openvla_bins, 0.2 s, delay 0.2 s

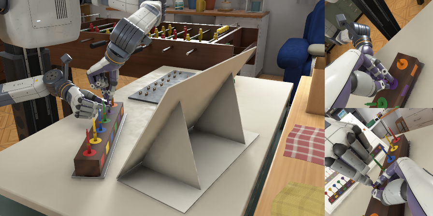R -173 -5 962, 96 26 7, -4 40 -92, 0, tips 15 38 125, 16 56 126, 6 45 64, -10 42 57, -22 41 53. L -168 -37 947, -1 92 39, 81 23 -53, 0, tips 15 -39 124, 16 -55 125, 7 -45 63, -10 -42 56, -22 -42 51. Base. Camera 448, 0 -92 -40

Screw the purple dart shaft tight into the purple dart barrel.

128 128 128 128 128 128 0 128 128 128 128 128 128 128 128 128 128 128 128 128 128 128 128 128 128 127 200 159 0 128 128 128 128 128 128 128 128 128 128 128 128 128 128 128 128 128 128
